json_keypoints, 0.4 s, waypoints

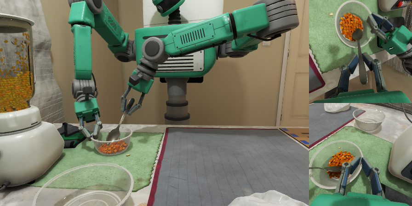R 564 -137 52, 60 57 -56, 61 -78 -14, 4. L 452 -73 108, 13 -46 -88, 27 -83 48, 13. Base. Camera 1014 226 266, -92 -33 -21, -33 94 -3
{"right": {"points": [491.1, -205.2, 119.8, 556.4, -128.0, 54.0, 570.6, -146.5, 50.7]}, "left": {"points": [435.8, -17.3, 213.3, 456.5, -86.3, 116.0, 447.5, -59.1, 100.2]}, "base": [0.0, 0.0, 0.000]}

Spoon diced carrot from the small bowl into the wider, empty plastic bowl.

{"right": {"points": [491.1, -205.1, 120.1, 557.4, -129.5, 53.8, 569.5, -145.2, 51.0]}, "left": {"points": [425.6, 0.4, 193.6, 459.3, -70.1, 101.6, 454.0, -48.3, 86.9]}, "base": [0.0, -0.1, 0.000]}
